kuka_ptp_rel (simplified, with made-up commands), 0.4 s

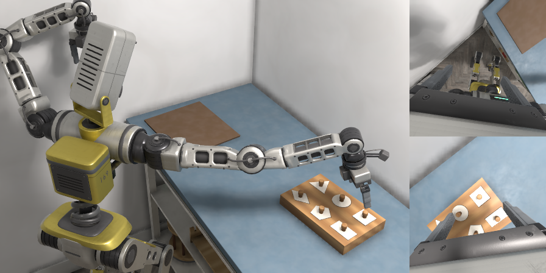R joints 99 83 -40 23 -142 94 -11, 206 -830 154, 15 -24 -96, -86 -52 0, 110. L joints 162 37 -112 98 -32 107 -121, 282 160 377, 0 0 -100, 0 -100 0, 110. Torso joints 295. Base. Camera -1077 -863 1214, 75 32 -58, 39 -92 -1

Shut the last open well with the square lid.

R: PTP_REL {A1 5.15, A2 -1.31, A3 -0.66, A4 1.15, A5 -5.44, A6 8.41, A7 0.01}
L: PTP_REL {A1 -0.10, A2 0.02, A3 -0.05, A4 -0.06, A5 -0.08, A6 0.00, A7 -0.09}
